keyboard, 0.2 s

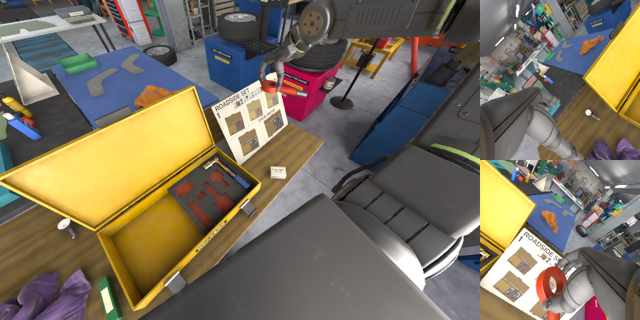R 97 273 508, 0 100 -1, -66 1 75, 46, tips 12 6 105, 22 64 105, 5 66 104, -9 36 47, -18 35 43. L -522 192 -11, 0 100 0, 52 0 -85, 81, tips 13 10 103, 18 -89 104, 3 -89 105, -11 -90 102, -24 -88 86. Base. Head -31 54. Camera 1413, 0 81 59, 100 0 0

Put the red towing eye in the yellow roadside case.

R> a1 f6 s7 q3 x15
